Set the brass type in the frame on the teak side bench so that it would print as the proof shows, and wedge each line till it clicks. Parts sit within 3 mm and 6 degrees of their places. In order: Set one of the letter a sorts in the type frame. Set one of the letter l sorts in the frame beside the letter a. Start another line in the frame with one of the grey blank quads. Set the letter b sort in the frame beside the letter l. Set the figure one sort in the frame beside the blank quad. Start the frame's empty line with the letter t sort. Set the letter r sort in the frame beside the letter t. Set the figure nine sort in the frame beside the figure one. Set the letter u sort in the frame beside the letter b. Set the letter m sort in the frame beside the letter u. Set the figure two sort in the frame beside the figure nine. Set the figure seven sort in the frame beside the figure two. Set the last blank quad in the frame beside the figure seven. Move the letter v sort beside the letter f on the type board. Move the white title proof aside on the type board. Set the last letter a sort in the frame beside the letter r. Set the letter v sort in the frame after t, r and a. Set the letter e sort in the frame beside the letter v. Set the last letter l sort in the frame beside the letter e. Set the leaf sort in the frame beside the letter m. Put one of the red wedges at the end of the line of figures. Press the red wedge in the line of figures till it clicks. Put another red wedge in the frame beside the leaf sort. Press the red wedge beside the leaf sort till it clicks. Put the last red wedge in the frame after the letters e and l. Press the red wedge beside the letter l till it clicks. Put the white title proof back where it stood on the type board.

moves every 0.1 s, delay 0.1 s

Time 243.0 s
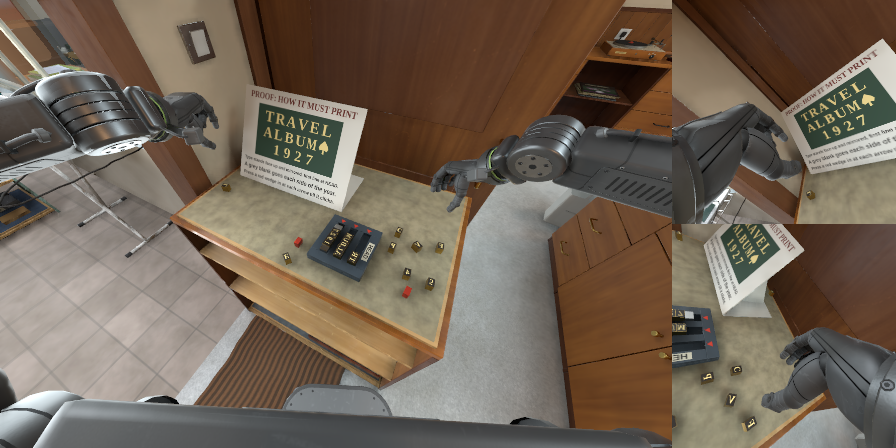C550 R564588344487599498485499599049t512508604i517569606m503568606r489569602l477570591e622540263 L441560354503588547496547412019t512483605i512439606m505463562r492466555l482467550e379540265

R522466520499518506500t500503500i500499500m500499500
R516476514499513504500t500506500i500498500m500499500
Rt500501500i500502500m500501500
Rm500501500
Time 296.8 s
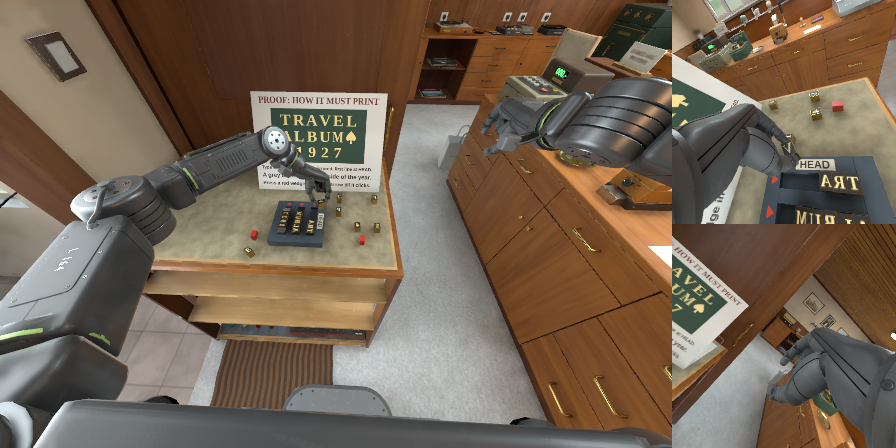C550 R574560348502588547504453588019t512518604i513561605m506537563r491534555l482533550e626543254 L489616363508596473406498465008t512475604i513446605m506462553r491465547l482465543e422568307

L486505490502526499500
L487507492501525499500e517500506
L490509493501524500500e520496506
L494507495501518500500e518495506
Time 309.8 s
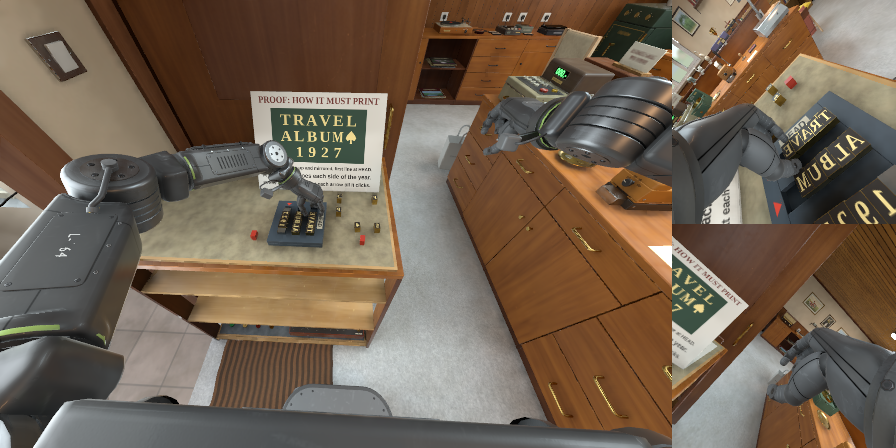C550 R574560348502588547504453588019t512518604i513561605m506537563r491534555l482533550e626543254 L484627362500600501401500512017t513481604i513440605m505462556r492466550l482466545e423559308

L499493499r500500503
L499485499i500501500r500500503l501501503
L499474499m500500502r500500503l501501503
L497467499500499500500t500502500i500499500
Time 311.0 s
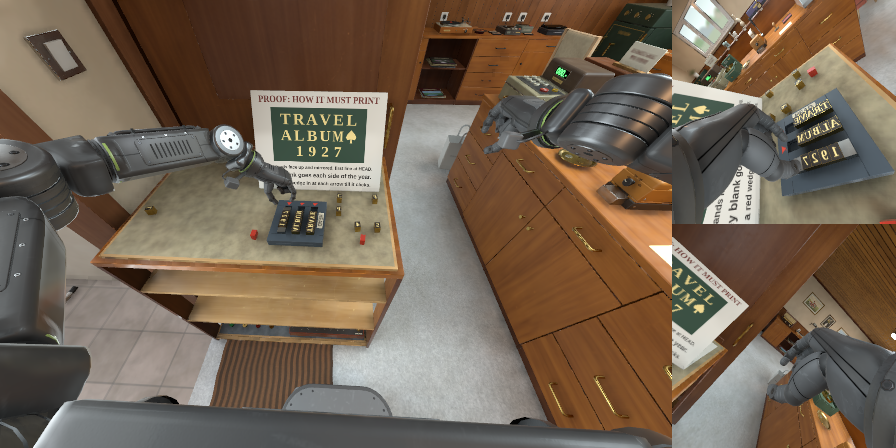C550 R574560349502588547504453588019t512518604i513561605m506537563r491534555l482533550e626543254 L460613362501600501404501472018t513482604i513439605m505463562r492466555l482467550e401548296

L441500500500476498500
L442500501500475498500
L444501500500475498500
L446500501500475498500
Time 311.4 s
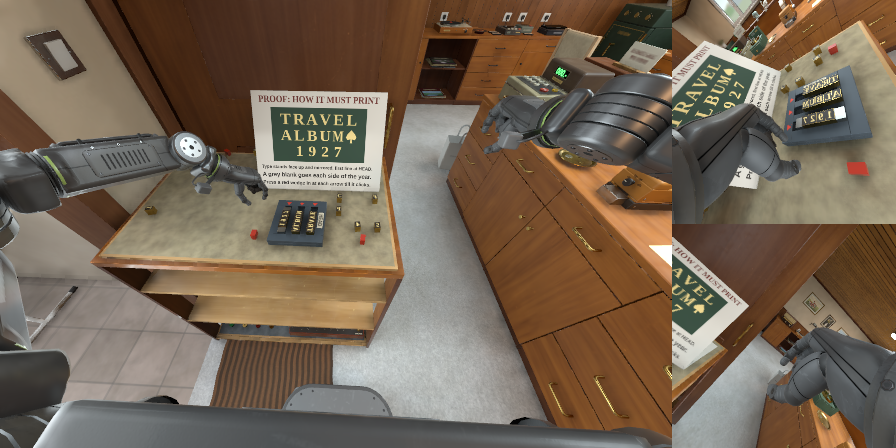C550 R574560349502588547504453588019t512518604i513561605m506537563r491534555l482533550e626543254 L441613363503600502416504447018t513482604i513439605m505464562r492466555l482467550e391547286

L448501501500475498500
L450501501500476498500
L452501501500476497500
L454501501500476497500e486508480
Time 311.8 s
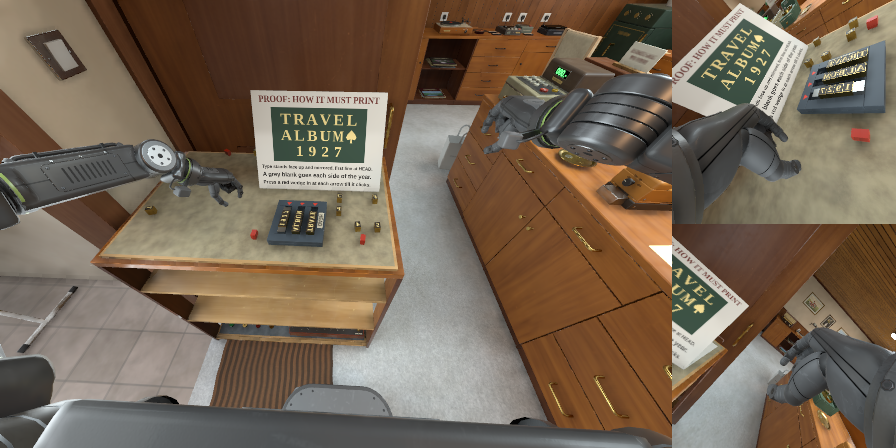C550 R574560349502588547504453588019t512518604i513561605m506537563r491534555l482533550e626543254 L425613364505600503433506426018t513482604i513439605m505464562r492466555l482467550e385548279

L456502501500475497500
L458502501500475497500
L460501501500475496500e491507485
L461501501500475496500
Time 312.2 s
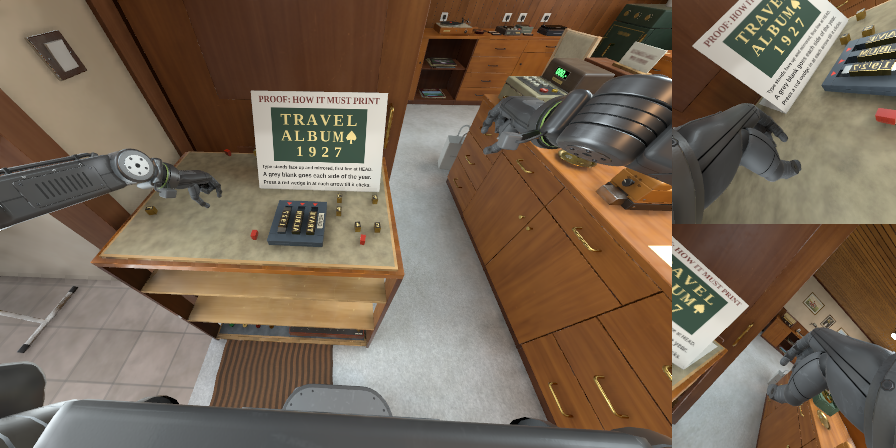C550 R574560349502588547504453588019t512518604i513561605m506537563r491534555l482533550e626543255 L411614365509600504457508410018t513482604i513439605m505464562r492466555l482467550e382551273

L463501501499475496500
L464501502499476497500e495506491
L466501502500476497500e496505493
L466502502500476497500e497503493
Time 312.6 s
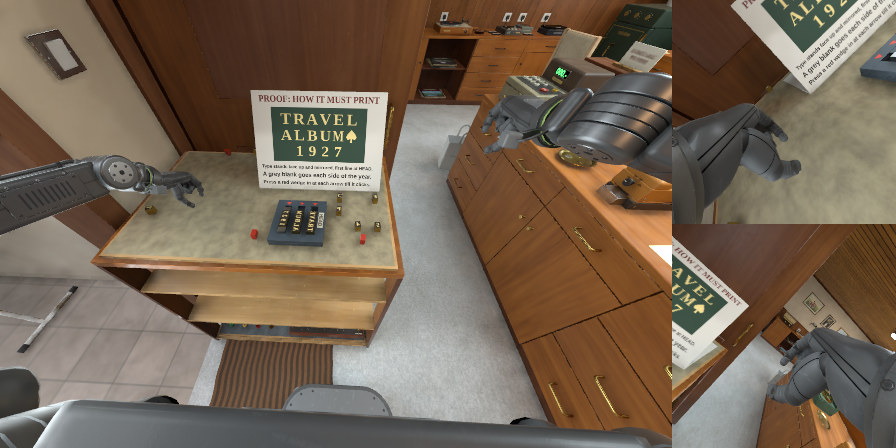C550 R574559349502588547504453588019t512518604i513561605m506537563r491534555l482533550e626543255 L399615366511599506483508402018t513482604i513439605m505464562r492466555l482467550e380552269

L468502501500475496500
L469501501500475496500
L471501501500475496500
L472501501499475497500
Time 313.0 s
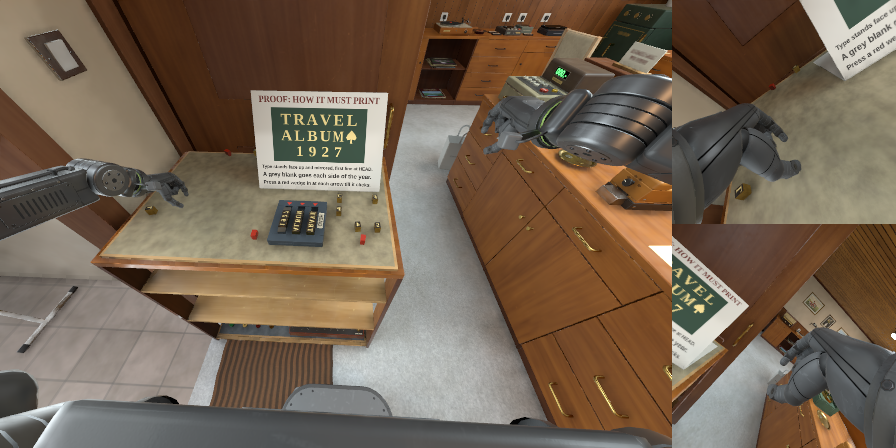C550 R574560349503588547504453588019t512518604i513561605m506537563r491534555l482533550e626543255 L389616367514599509511508401018t513482604i513439605m505464562r492466555l482467550e379553268

L473501502499475497500
L474501502500475497500
L475501502500475497500
L476502501500475497500
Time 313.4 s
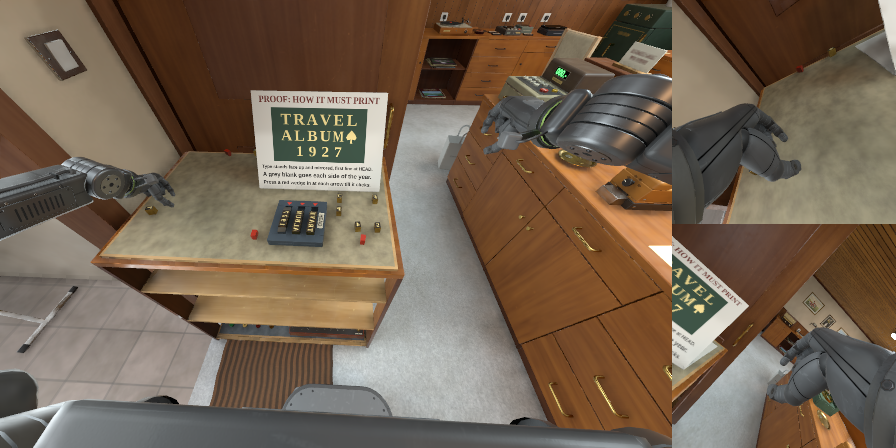C550 R574560349503588547504453588019t512518604i513561605m506537563r491534555l482533550e626543255 L381616368515598512538506408018t513482604i513439605m505464562r492466555l482467550e379553268

L477502501500475497500
L478501501500475498500
L479501502500475498500
L480500502500476498500
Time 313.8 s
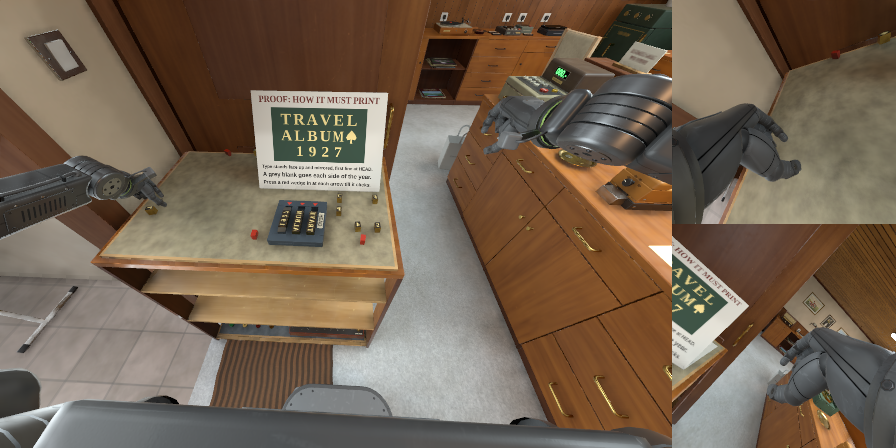C550 R574560349503588547504453588019t512518604i513561605m506537563r491534555l482533550e626543255 L373617368514598516562504422018t513482604i513439605m505464562r492466555l482467550e380553270

L481501501500475498500
L482501501500475498500
L483501501500475498500
L484501501500475498500
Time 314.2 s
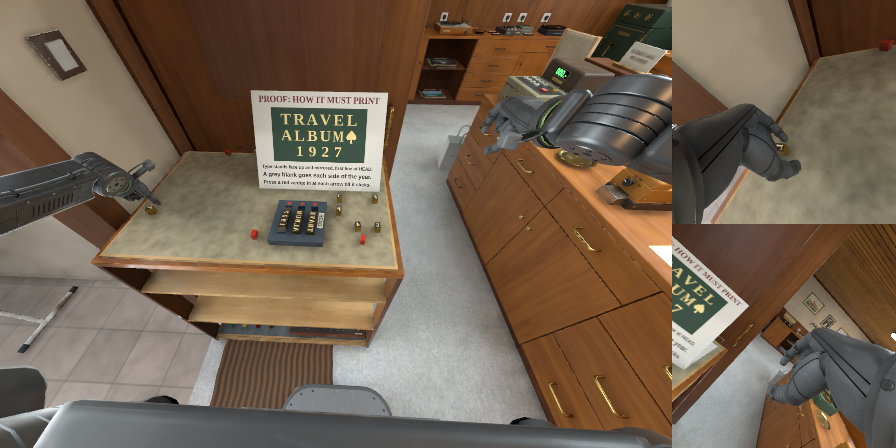C550 R574560349503588547504453588019t512518604i513561605m506537563r491534555l482533550e626543255 L367618369512597520581502442018t513482604i513439605m505464562r492466555l482467550e382553274

L485502501500475499500
L485502501500475499500
L486502501501475500500
L487502501501475500500
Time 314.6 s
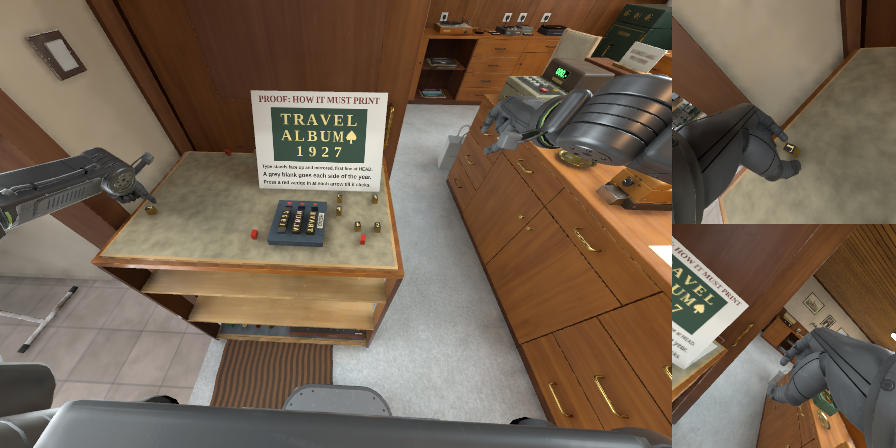C550 R574560349503588547504453588019t512518604i513561605m506537563r491534555l482533550e626543255 L362619370508597522594500467018t513482604i513439605m505464562r492466555l482467550e385554279

L489502501501475500500
L490503501500475500500
L491504501501475500500e520506525
L492505500501475500500e522506526
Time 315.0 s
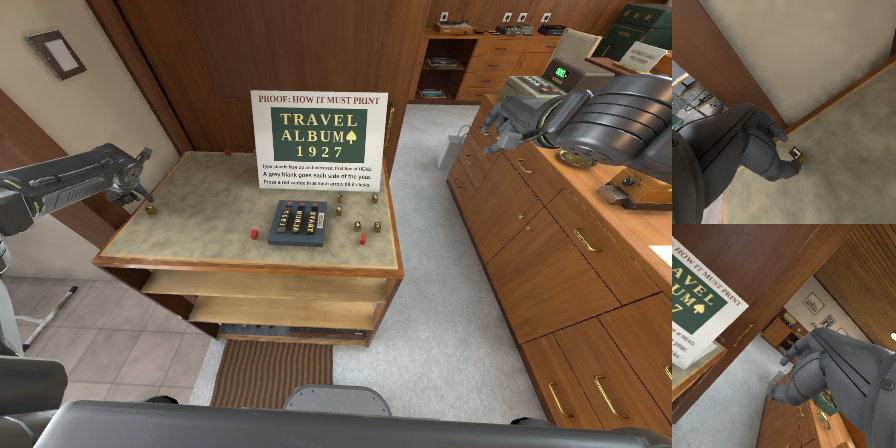C550 R574560349503588547504453588019t512518604i513561605m506537563r491534555l482533550e626543255 L358620371501597524600500494018t513482604i513439605m505464562r492466555l482467550e390556286

L494506500501475500500
L496507499501477501500
L499505499501483501500
hold
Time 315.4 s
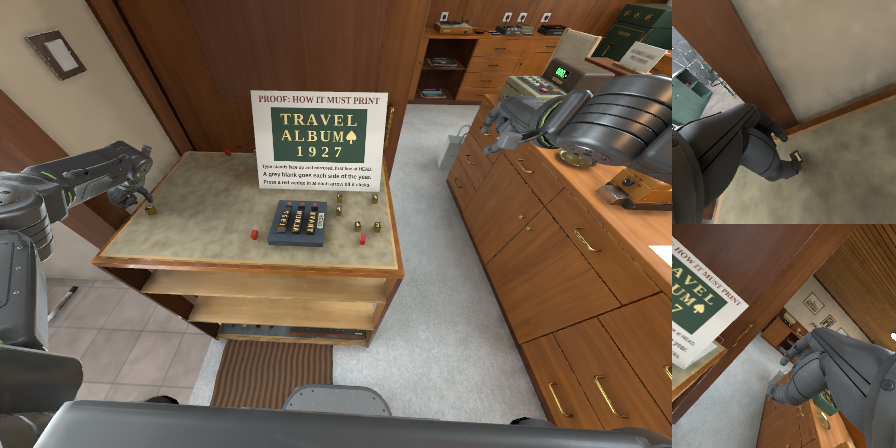C550 R574560349503588547504453588019t512518604i513561605m506537563r491534555l482533550e626543254 L355622371495597525598500519018t513482604i513439605m505464562r492466555l482467550e397558292

hold
hold
hold
hold
hold
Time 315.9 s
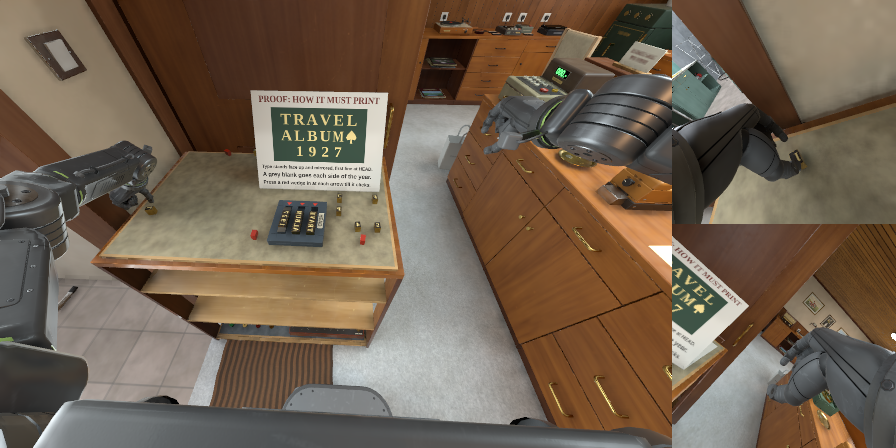C550 R574560349503588547504453588019t512518604i513561605m506537563r491534555l482533550e626543254 L356622371494597525597501523018t513482604i513439605m505464562r492466555l482467550e398559293

hold
L501499499
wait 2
L501509499
L501517498
L501521498
L501518498
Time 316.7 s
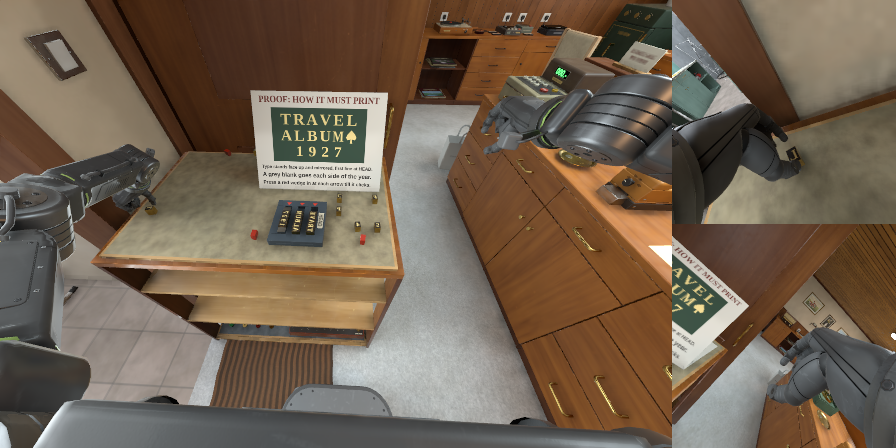C550 R574560349502588547504453588019t512518604i513561605m506537563r491534555l482533550e626543254 L356627371494597525597500523018t513482604i513439605m505464562r492466555l482467550e399561294

L501511498500500499500
hold
hold
Lt500499500i500502500
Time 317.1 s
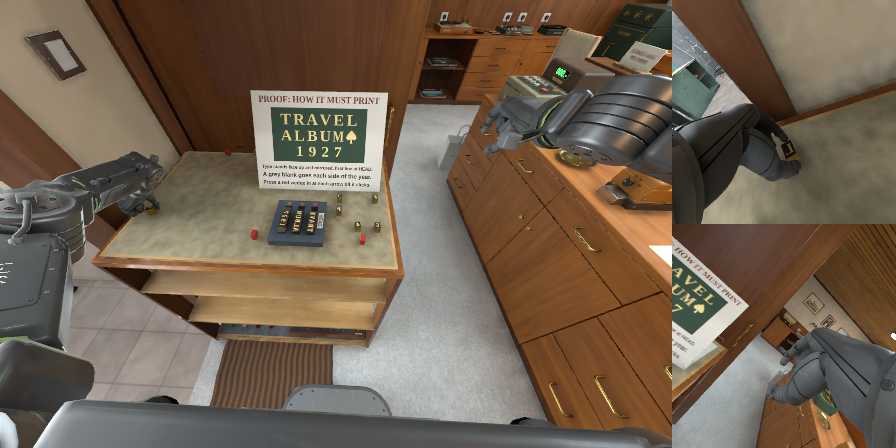C550 R574560349503588547504453588019t512518604i513561605m506537563r491534555l482533550e626543254 L356630371495597525597500523018t513482604i513439605m505464562r492466555l482467550e400563295

Lt500496500i500503500
Lt500499500i500501500
Lt500495499i500504499
Lt500499500i500501500
Lt500496500i500503500
Li500503501
Lt500497500
